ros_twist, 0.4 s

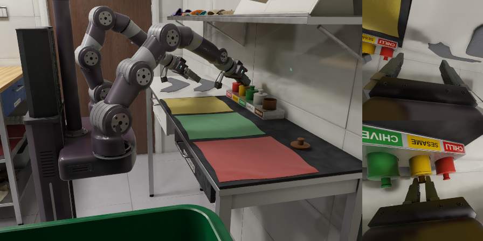R 661 83 941, 76 34 -56, -41 91 0, 18. L 482 282 934, 80 17 -58, -21 98 0, 94. Base. Camera 1 -1149 1208, 27 91 -31, 96 -29 0

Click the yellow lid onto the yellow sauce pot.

right_twist: {linear: {x: -0.002, y: 0.002, z: -0.016}, angular: {x: 0.00, y: 0.00, z: 0.00}}
right_gripper: {position: 0.000}
left_twist: {linear: {x: -0.001, y: 0.000, z: 0.000}, angular: {x: 0.00, y: 0.00, z: 0.00}}
left_gripper: {position: 0.094}
cmd_vel: {linear: {x: 0.000, y: 0.000}, angular: {z: 0.000}}
